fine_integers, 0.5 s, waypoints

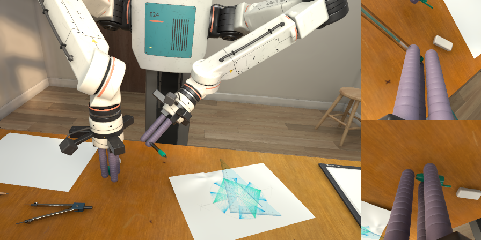R 700 -73 45, 0 4 -100, 7 -100 -3, 17. L 588 -5 72, 49 -59 -65, -34 -81 48, 11. Camera 1174 85 463, -88 -1 -47, -5 100 7
70027,-7260,4528,-31046,-1163,-83,1650,58768,-472,7156,24004,-2341,7953,1083

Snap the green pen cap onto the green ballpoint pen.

75589,1069,10528,-28176,-145,-555,34,59262,-2427,7156,23922,-2550,7968,0
